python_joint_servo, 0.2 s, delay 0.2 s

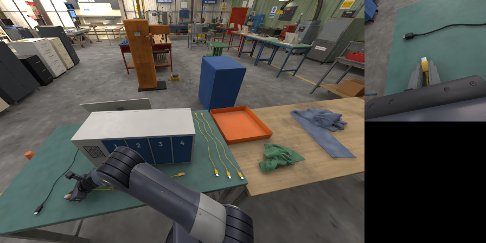R joints -65 70 61 92 26 68, 272 698 15, -11 81 -57, 99 14 0, 15. Torso joints 535. Base. Head -4 42. Camera 24 150 707, 74 -6 -67, -7 -100 0
arm.servo_j([-1.139, 1.215, 1.061, 1.598, 0.459, 1.188])
arm.gripper.move(0.015)
torso.move(0.535)
base.move(0.000, 0.000, 0.000)
head.move(-0.074, 0.735)

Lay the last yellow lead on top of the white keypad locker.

arm.servo_j([-1.136, 1.175, 1.084, 1.563, 0.462, 1.224])
arm.gripper.move(0.000)
